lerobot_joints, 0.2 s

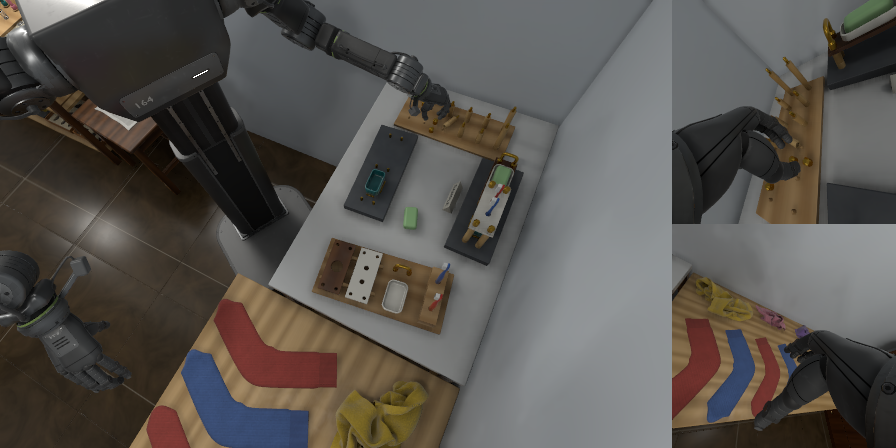R joints -30 129 2 125 46 -28 89, 470 -320 336, 0 0 -100, 100 0 0, 81, tips 13 -10 103, 18 89 104, 3 90 105, -11 90 102, -24 88 86. L joints -28 24 32 103 4 -67 53, 268 564 105, -4 2 -100, -35 -94 0, 26, tips 12 -20 104, 20 -58 105, 5 -59 105, -9 -33 55, -18 -33 50. Torso joints 922. Base. Camera 748 12 978, -37 15 -92, 54 84 -8
{"right_j1.pos": -30.4, "right_j2.pos": 128.6, "right_j3.pos": 2.1, "right_j4.pos": 124.7, "right_j5.pos": 46.2, "right_j6.pos": -27.6, "right_j7.pos": 88.7, "right_grip.pos": 100, "right_thumb_x.pos": 12.5, "right_thumb_y.pos": -10.4, "right_thumb_z.pos": 103.3, "right_index_x.pos": 17.7, "right_index_y.pos": 89.0, "right_index_z.pos": 104.3, "right_middle_x.pos": 3.3, "right_middle_y.pos": 89.6, "right_middle_z.pos": 105.3, "right_ring_x.pos": -10.5, "right_ring_y.pos": 89.9, "right_ring_z.pos": 102.2, "right_little_x.pos": -23.7, "right_little_y.pos": 87.8, "right_little_z.pos": 85.8, "left_j1.pos": -27.9, "left_j2.pos": 24.3, "left_j3.pos": 32.3, "left_j4.pos": 103.5, "left_j5.pos": 3.5, "left_j6.pos": -66.9, "left_j7.pos": 52.8, "left_grip.pos": 32, "left_thumb_x.pos": 12.3, "left_thumb_y.pos": -20.1, "left_thumb_z.pos": 104.4, "left_index_x.pos": 20.0, "left_index_y.pos": -58.0, "left_index_z.pos": 105.3, "left_middle_x.pos": 5.5, "left_middle_y.pos": -58.9, "left_middle_z.pos": 105.1, "left_ring_x.pos": -8.7, "left_ring_y.pos": -33.4, "left_ring_z.pos": 55.1, "left_little_x.pos": -18.0, "left_little_y.pos": -32.6, "left_little_z.pos": 50.4, "t1.pos": 921.7, "forward.pos": 0.0, "left.pos": 0.0, "turn_left.pos": 0.0}

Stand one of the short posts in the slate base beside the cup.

{"right_j1.pos": -30.3, "right_j2.pos": 128.6, "right_j3.pos": 2.1, "right_j4.pos": 124.8, "right_j5.pos": 46.2, "right_j6.pos": -27.7, "right_j7.pos": 88.7, "right_grip.pos": 100, "right_thumb_x.pos": 12.5, "right_thumb_y.pos": -10.3, "right_thumb_z.pos": 103.3, "right_index_x.pos": 17.8, "right_index_y.pos": 89.0, "right_index_z.pos": 104.3, "right_middle_x.pos": 3.3, "right_middle_y.pos": 89.6, "right_middle_z.pos": 105.3, "right_ring_x.pos": -10.6, "right_ring_y.pos": 89.9, "right_ring_z.pos": 102.2, "right_little_x.pos": -23.7, "right_little_y.pos": 87.8, "right_little_z.pos": 85.8, "left_j1.pos": -24.1, "left_j2.pos": 28.3, "left_j3.pos": 37.2, "left_j4.pos": 92.1, "left_j5.pos": 5.9, "left_j6.pos": -65.2, "left_j7.pos": 54.7, "left_grip.pos": 32, "left_thumb_x.pos": 11.9, "left_thumb_y.pos": -19.9, "left_thumb_z.pos": 104.5, "left_index_x.pos": 19.9, "left_index_y.pos": -58.2, "left_index_z.pos": 105.4, "left_middle_x.pos": 5.5, "left_middle_y.pos": -58.9, "left_middle_z.pos": 105.3, "left_ring_x.pos": -9.0, "left_ring_y.pos": -33.5, "left_ring_z.pos": 55.2, "left_little_x.pos": -17.9, "left_little_y.pos": -32.7, "left_little_z.pos": 50.9, "t1.pos": 921.8, "forward.pos": 0.0, "left.pos": -0.1, "turn_left.pos": 0.0}
